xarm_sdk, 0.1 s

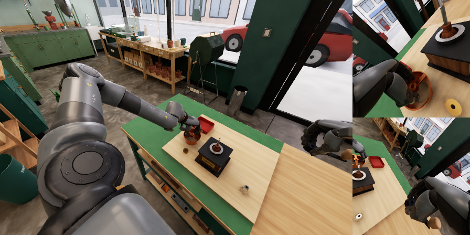R 568 -99 1137, 0 -1 -100, 90 44 0, 17, tips 17 31 122, 25 66 124, 6 63 123, -14 43 57. L 560 322 900, 1 -1 -100, -91 40 -1, 34, tips 17 -21 123, 26 -72 124, 6 -72 124, -13 -40 66. Camera 114 56 1468, 57 49 -66, 66 -75 0
right.set_servo_cartesian([568.2, -99.0, 1136.5, -179.8, 0.5, 116.2])
right.set_gripper_position(150)
right.move_thumb(17.1, 31.3, 122.1)
right.move_index(25.3, 66.1, 123.9)
right.move_middle(5.6, 63.4, 122.8)
right.move_ring(-13.6, 43.0, 56.8)
left.set_servo_cartesian([560.0, 322.3, 900.3, -179.3, -0.2, -113.8])
left.set_gripper_position(304)
left.move_thumb(17.1, -21.4, 123.1)
left.move_index(25.9, -72.5, 124.3)
left.move_middle(5.6, -72.0, 123.9)
left.move_ring(-13.1, -40.0, 65.6)

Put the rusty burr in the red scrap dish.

right.set_servo_cartesian([567.7, -99.3, 1137.2, -179.8, 0.5, 116.2])
right.set_gripper_position(18)
right.move_thumb(22.4, 65.5, 106.0)
right.move_index(23.3, 43.9, 115.0)
right.move_middle(5.6, 47.5, 114.8)
right.move_ring(-13.4, 42.6, 56.8)
left.set_servo_cartesian([557.5, 313.5, 929.7, -179.3, -0.2, -113.8])
left.set_gripper_position(312)
left.move_thumb(17.2, -21.8, 123.1)
left.move_index(26.3, -72.2, 124.3)
left.move_middle(5.6, -73.0, 124.9)
left.move_ring(-13.2, -40.2, 66.4)
